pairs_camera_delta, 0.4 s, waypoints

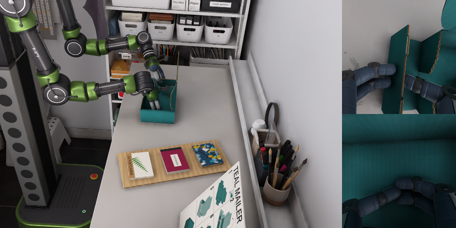R -56 -22 1581, 27 71 65, 3 67 -74, 0, tips 0 -6 127, 12 4 130, -12 2 125. L -44 -154 1702, 40 82 40, -2 45 -89, 6, tips 0 7 124, 12 -13 129, -12 -19 128. Base. Camera 923, 5 -80 -59

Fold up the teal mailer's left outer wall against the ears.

R: position x=-2 y=+9 z=+9 rotation rx=+0.8 ry=+0.0 rz=+0.0 grip=+1 thumb thumb_x=+0 thumb_y=+5 thumb_z=-3 index index_x=+0 index_y=-5 index_z=-3 middle middle_x=+0 middle_y=-1 middle_z=+2 | L: position x=-1 y=+1 z=+3 rotation rx=+0.8 ry=-0.1 rz=+0.0 grip=-6 thumb thumb_x=+0 thumb_y=-8 thumb_z=-4 index index_x=+0 index_y=+13 index_z=-6 middle middle_x=+0 middle_y=+11 middle_z=-4 | base forward=+0 left=+0 turn_left=+0.0
